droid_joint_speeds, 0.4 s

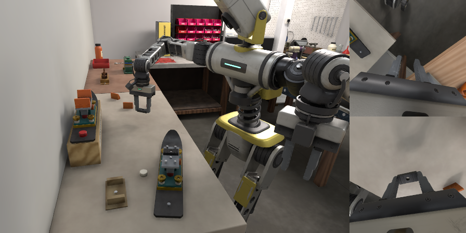R joints 95 94 -108 132 81 -81 5, 283 -360 64, 0 0 -100, 55 -83 0, 49. L joints 47 80 -23 116 95 -115 -135, 334 388 216, -1 0 -100, -21 98 0, 34. Torso joints 424. Base. Camera 786 555 514, -55 -72 -42, -81 59 3

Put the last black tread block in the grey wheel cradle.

[0.35, -0.89, 0.12, -0.03, 0.45, -0.20, 0.63, 0.64, 0.00, 0.00, 0.00, 0.00, 0.00, 0.00, 0.00, 0.69, 0.000, 0.000, 0.000, 0.000]
